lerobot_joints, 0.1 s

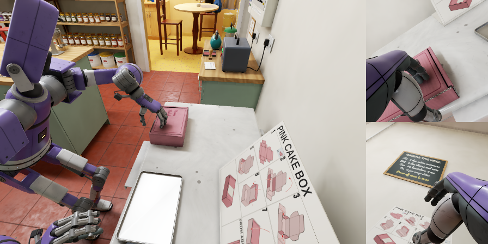R joints 22 36 29 110 -32 35 89, 508 -347 109, 87 47 -18, 17 5 98, 63, tips 15 8 124, 21 86 125, 4 86 125, -12 87 122. L joints 115 41 -65 119 58 -95 71, 532 87 80, -1 -9 -100, -100 -1 1, 64, tips 15 -8 124, 21 -86 125, 4 -87 126, -12 -87 122. Torso joints 291. Base. Camera 751 -503 593, -11 77 -63, 99 14 0
{"right_j1.pos": 21.9, "right_j2.pos": 35.6, "right_j3.pos": 29.1, "right_j4.pos": 109.8, "right_j5.pos": -31.6, "right_j6.pos": 35.0, "right_j7.pos": 89.4, "right_grip.pos": 66, "right_thumb_x.pos": 14.7, "right_thumb_y.pos": 7.5, "right_thumb_z.pos": 124.2, "right_index_x.pos": 21.3, "right_index_y.pos": 86.0, "right_index_z.pos": 125.2, "right_middle_x.pos": 4.0, "right_middle_y.pos": 86.0, "right_middle_z.pos": 124.9, "right_ring_x.pos": -12.1, "right_ring_y.pos": 86.9, "right_ring_z.pos": 121.7, "left_j1.pos": 114.8, "left_j2.pos": 40.6, "left_j3.pos": -65.1, "left_j4.pos": 119.0, "left_j5.pos": 57.7, "left_j6.pos": -95.0, "left_j7.pos": 71.5, "left_grip.pos": 66, "left_thumb_x.pos": 15.0, "left_thumb_y.pos": -7.8, "left_thumb_z.pos": 124.2, "left_index_x.pos": 20.9, "left_index_y.pos": -85.6, "left_index_z.pos": 125.1, "left_middle_x.pos": 4.1, "left_middle_y.pos": -87.5, "left_middle_z.pos": 126.0, "left_ring_x.pos": -12.4, "left_ring_y.pos": -86.6, "left_ring_z.pos": 121.9, "t1.pos": 291.5, "forward.pos": 0.0, "left.pos": 0.0, "turn_left.pos": 0.0}

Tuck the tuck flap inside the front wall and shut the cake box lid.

{"right_j1.pos": 25.6, "right_j2.pos": 34.1, "right_j3.pos": 33.0, "right_j4.pos": 97.9, "right_j5.pos": -29.8, "right_j6.pos": 44.3, "right_j7.pos": 87.3, "right_grip.pos": 66, "right_thumb_x.pos": 14.5, "right_thumb_y.pos": 7.6, "right_thumb_z.pos": 124.2, "right_index_x.pos": 21.3, "right_index_y.pos": 86.1, "right_index_z.pos": 125.2, "right_middle_x.pos": 4.0, "right_middle_y.pos": 86.2, "right_middle_z.pos": 124.9, "right_ring_x.pos": -12.1, "right_ring_y.pos": 86.8, "right_ring_z.pos": 121.7, "left_j1.pos": 114.3, "left_j2.pos": 40.7, "left_j3.pos": -65.3, "left_j4.pos": 118.6, "left_j5.pos": 58.4, "left_j6.pos": -94.9, "left_j7.pos": 71.5, "left_grip.pos": 63, "left_thumb_x.pos": 15.0, "left_thumb_y.pos": -7.6, "left_thumb_z.pos": 123.8, "left_index_x.pos": 20.8, "left_index_y.pos": -85.3, "left_index_z.pos": 125.0, "left_middle_x.pos": 3.8, "left_middle_y.pos": -80.1, "left_middle_z.pos": 126.8, "left_ring_x.pos": -12.4, "left_ring_y.pos": -86.8, "left_ring_z.pos": 121.9, "t1.pos": 291.2, "forward.pos": 0.0, "left.pos": 0.1, "turn_left.pos": 0.0}
